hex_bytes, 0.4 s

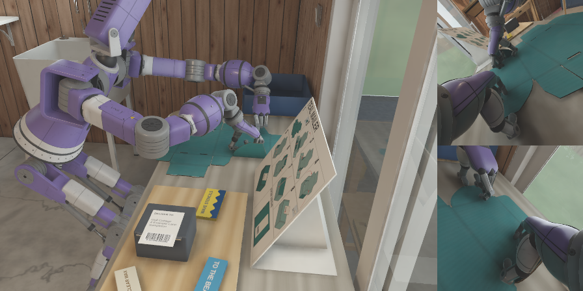R 97 647 1178, -11 99 -1, 98 11 17, 30, tips 16 16 107, 16 79 104, 6 44 74, -10 40 66. L 158 647 1358, 0 100 -7, 5 7 100, 30, tips 16 -16 107, 16 -78 107, 6 -43 74, -10 -40 66. Base. Camera 646, 0 47 88, 100 -1 0

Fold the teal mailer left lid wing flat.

84881380D800800800B008008008007FC7FA82580080080080080080080B78880F800800800AF9800800800800800800800800800800800800800800800
